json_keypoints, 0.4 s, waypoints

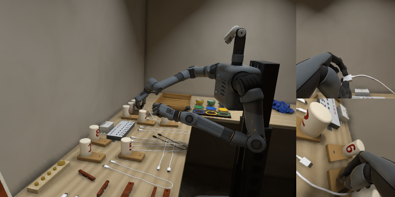R 625 -381 66, 2 -30 -96, 90 43 -11, 0, tips 18 41 123, 24 51 124, 6 55 125, -13 42 57. L 528 84 187, 64 -62 -46, -69 -19 -70, 4, tips 18 -31 107, 25 -58 109, 6 -45 63, -14 -43 56. Base. Camera 574 1329 607, 0 -97 -26, -100 0 3
{"right": {"points": [622.5, -345.9, 180.8, 616.4, -385.6, 67.3, 634.3, -377.1, 65.1], "thumb": [17.6, 41.5, 123.4], "index": [23.8, 50.6, 124.3], "middle": [5.6, 55.1, 125.2], "ring": [-13.5, 42.2, 56.9]}, "left": {"points": [451.9, 159.3, 242.1, 520.0, 82.2, 179.2, 536.3, 86.7, 195.7], "thumb": [17.5, -31.3, 107.2], "index": [24.9, -57.6, 108.7], "middle": [5.6, -45.3, 63.3], "ring": [-13.5, -42.6, 56.3]}, "base": [0.0, 0.0, 0.000]}

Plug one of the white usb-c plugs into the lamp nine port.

{"right": {"points": [619.9, -345.6, 169.6, 614.1, -384.6, 55.8, 632.0, -375.9, 53.7], "thumb": [21.0, 71.6, 107.5], "index": [23.1, 35.7, 116.7], "middle": [5.6, 38.4, 115.9], "ring": [-13.2, 41.4, 57.3]}, "left": {"points": [452.1, 159.5, 242.1, 521.5, 82.7, 180.4, 535.3, 86.6, 194.4], "thumb": [19.7, -39.9, 104.6], "index": [23.9, -47.8, 102.0], "middle": [5.6, -45.3, 63.2], "ring": [-13.4, -42.6, 56.2]}}
